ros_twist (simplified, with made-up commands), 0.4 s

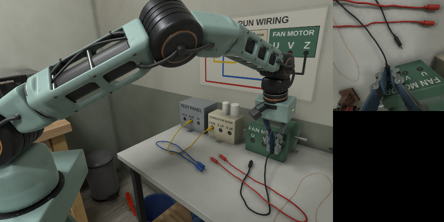R 692 207 67, 15 13 -98, -63 78 1, 10. Base. Camera 330 -382 447, 3 94 -35, 100 -6 -8

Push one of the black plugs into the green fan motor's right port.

twist: {linear: {x: 0.032, y: 0.026, z: 0.006}, angular: {x: 0.05, y: -0.07, z: 0.00}}
gripper: {position: 0.000}
cmd_vel: {linear: {x: -0.001, y: -0.001}, angular: {z: -0.001}}
